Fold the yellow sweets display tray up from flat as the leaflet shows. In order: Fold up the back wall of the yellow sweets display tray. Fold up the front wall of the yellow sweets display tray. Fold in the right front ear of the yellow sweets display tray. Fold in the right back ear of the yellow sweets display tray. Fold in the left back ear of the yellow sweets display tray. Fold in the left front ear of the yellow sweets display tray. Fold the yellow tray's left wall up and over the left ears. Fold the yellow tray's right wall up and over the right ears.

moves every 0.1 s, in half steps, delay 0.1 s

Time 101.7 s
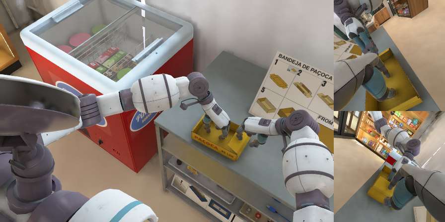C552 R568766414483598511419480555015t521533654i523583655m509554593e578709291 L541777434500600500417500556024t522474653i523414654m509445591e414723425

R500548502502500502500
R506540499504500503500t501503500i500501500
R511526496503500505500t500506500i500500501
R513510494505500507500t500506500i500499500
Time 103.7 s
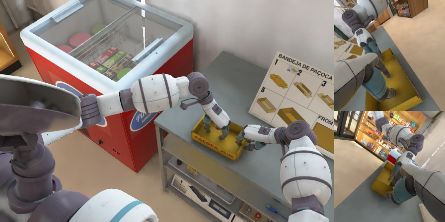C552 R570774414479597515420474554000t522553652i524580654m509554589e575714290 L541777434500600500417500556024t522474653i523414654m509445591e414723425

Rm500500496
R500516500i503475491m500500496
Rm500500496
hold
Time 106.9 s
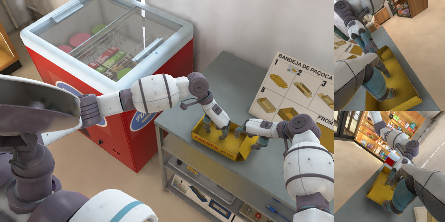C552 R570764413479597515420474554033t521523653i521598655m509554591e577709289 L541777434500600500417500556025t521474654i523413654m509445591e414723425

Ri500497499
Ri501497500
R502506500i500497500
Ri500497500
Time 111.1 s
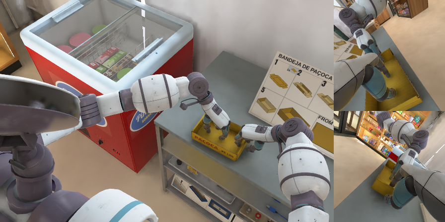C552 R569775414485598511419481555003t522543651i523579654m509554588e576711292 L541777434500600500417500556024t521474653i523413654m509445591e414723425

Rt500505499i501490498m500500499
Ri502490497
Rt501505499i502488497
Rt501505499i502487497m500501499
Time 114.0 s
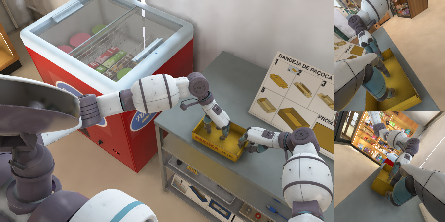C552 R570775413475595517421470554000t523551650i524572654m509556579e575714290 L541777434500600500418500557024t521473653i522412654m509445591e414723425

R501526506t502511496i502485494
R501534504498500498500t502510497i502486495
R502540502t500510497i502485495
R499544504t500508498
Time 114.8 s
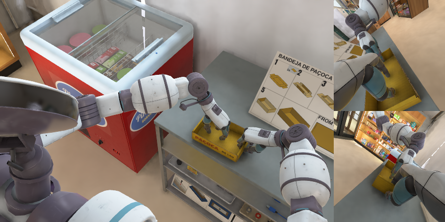C552 R570778413479596516420474554000t524552650i524573654m509556578e575714291 L541777434501600500417500556023t520472653i522411654m509445591e414723425

R500542502
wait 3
R499532504
R499522504t500506498i502489496
R499520504t500502499i501496499
R499518504t500499500i500501500
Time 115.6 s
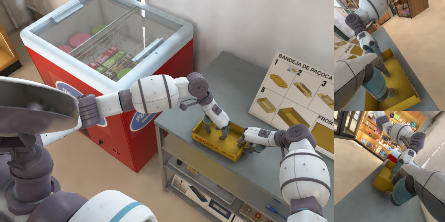C552 R570778413479597515420474554000t524552650i524573654m509556578e575714291 L541777434500600500417500556024t521472653i522411654m509445591e414723425

R499516504
R499514504t500499500
R500512502i500501500
R500506502t500497500i499503500m500501500 L500516502
R500492502t500489501i499508500m500499504 L500500502
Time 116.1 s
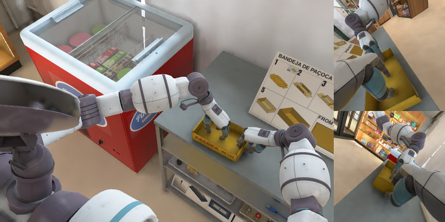C552 R570778413479597515420474554000t523549650i524575654m509556578e575714291 L541777434500600500417500556024t521473653i523412654m509445591e414723425

R499470504t498480502i498511500m499499510 L500482502
R502440502t498480502i498513500m499499507e516472493 L500464502
R500424498m499501506e520464491 L498448500t500501500i500499501m500500502
R497430493i499504500m500501504 L494432499
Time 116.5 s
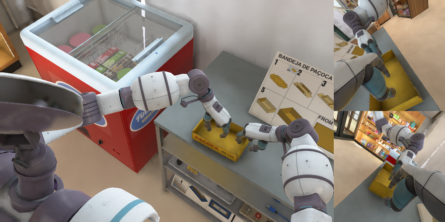C552 R570765414479597515420475554024t521528652i522590654m508555587e578709289 L541769434500600500417500556025t521473653i522410655m509445592e414721427

R494442489496500497500t500499501i500499501m500500503 L490414498t500502500i500498500
R489438472493500493500t500496501i500502500m500500503 L470412499t500505500i499496500
R482422452488500486500t500493501i499505500m500500502 L444422494t500508500i499492500
R474416430485500479500t500490500i499509500m500500502 L420434492t500510500i499490500e424486527
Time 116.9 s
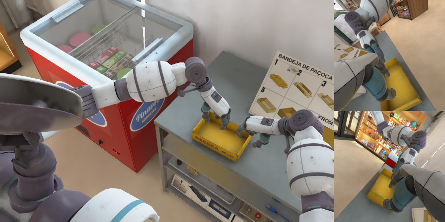C552 R568752407487599509419484556031t521523653i522593655m508555590e581702283 L534752433500600501417500556034t521479653i522404655m509445593e408717432

R469420421484500475500t500489500i499511500m500500502 L408438490t500511500i500489500e414488525
R476438433485500479500t500489500i500511500 L404444491t500512500i500489500e411490522
R482462452488500486500t500488500i500511500m500499502 L408452490t500512500i500489500e418492516
R494482477t500488500i500511500 L428462493t500512500i500489500
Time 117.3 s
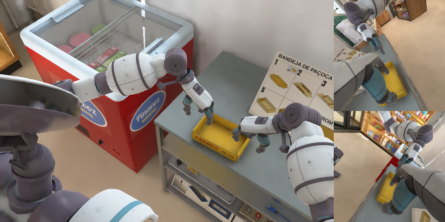C552 R564740395500600502418499557048t521511653i521605655m508555592e585691272 L517741431501600501417500556052t521491654i521392655m509445593e390714437

R499496492496500499500t500488500i500511500 L450474497t500511500i500490500
Rt500491500i500509500 L474488497
hold
hold
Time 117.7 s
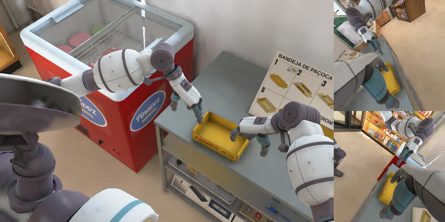C552 R564740394500600500418500557066t521499653i521617655m508554593e585690272 L510738431500600500417500556068t521502654i521382655m509445593e384713437

hold
hold
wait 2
R498498500
hold
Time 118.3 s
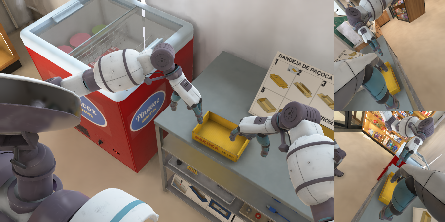C552 R563739394500600500418500557067t521498653i521618655m508554593e585690272 L511738431500600500417500556068t521502654i521382655m509445593e384713437

hold
hold
hold
hold
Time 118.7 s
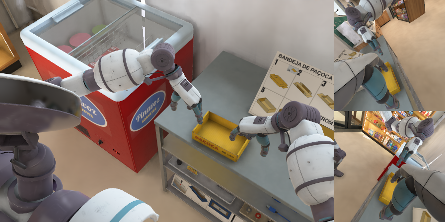C552 R563739394500600500418500557067t521498653i521618655m508554593e585690272 L511738431500600500417500556068t521502654i521382655m509445593e384713437

hold
hold
hold
hold
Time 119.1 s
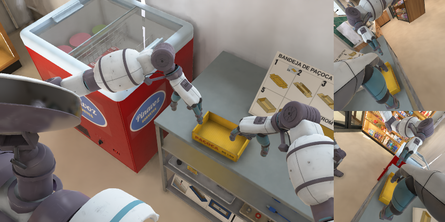C552 R563739394500600500418500557067t521498653i521618655m508554593e585690272 L511738431500600500417500556068t521502654i521382655m509445593e384713437

done
